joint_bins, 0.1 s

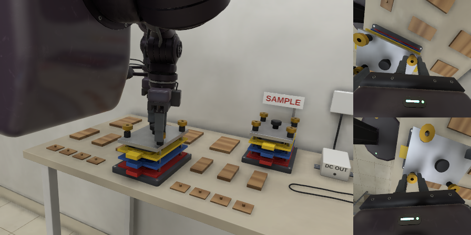R joints 123 13 -127 121 -51 14 -99, 366 -46 121, 0 0 -100, 93 36 0, 27. L joints 110 15 -120 93 -64 18 98, 490 54 121, 0 -1 -100, 93 36 0, 27. Torso joints 743. Base. Camera -201 -371 354, 86 43 -28, 46 -89 6

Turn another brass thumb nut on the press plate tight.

123 131 133 127 121 126 171 0 133 124 122 128 133 132 86 0 128 128 128 128
